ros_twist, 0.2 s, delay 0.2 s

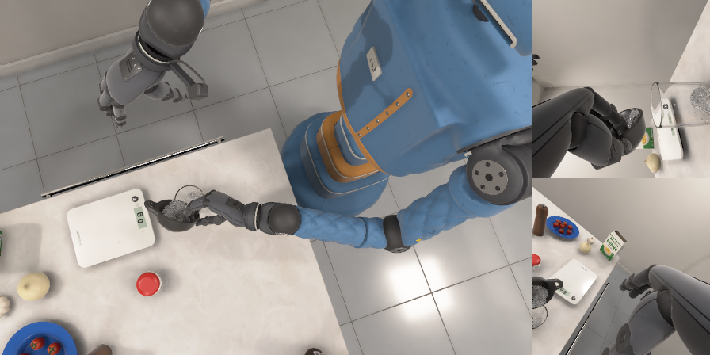R 595 -59 404, 0 0 -100, 100 0 0, 96, tips 17 -13 122, 29 106 124, 6 107 125, -18 107 121. L 611 138 150, 85 16 -50, -36 88 -33, 0, tips 17 -41 122, 25 -59 124, 6 -57 124, -14 -65 121. Camera 472 219 1007, -6 -15 -99, -95 32 1

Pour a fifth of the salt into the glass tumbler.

right_twist: {linear: {x: 0.000, y: 0.000, z: 0.000}, angular: {x: 0.00, y: 0.00, z: 0.00}}
right_gripper: {position: 0.096}
right_thumb: {thumb_x: 0.000, thumb_y: 0.000, thumb_z: 0.000}
right_index: {index_x: 0.000, index_y: 0.000, index_z: 0.000}
right_middle: {middle_x: 0.000, middle_y: 0.000, middle_z: 0.000}
right_ring: {ring_x: 0.000, ring_y: 0.000, ring_z: 0.000}
left_twist: {linear: {x: 0.015, y: 0.025, z: 0.009}, angular: {x: -0.50, y: 0.44, z: -0.05}}
left_gripper: {position: 0.000}
left_thumb: {thumb_x: 0.000, thumb_y: 0.000, thumb_z: 0.000}
left_index: {index_x: 0.000, index_y: 0.000, index_z: 0.000}
left_middle: {middle_x: 0.000, middle_y: 0.000, middle_z: 0.000}
left_ring: {ring_x: 0.000, ring_y: 0.000, ring_z: 0.000}
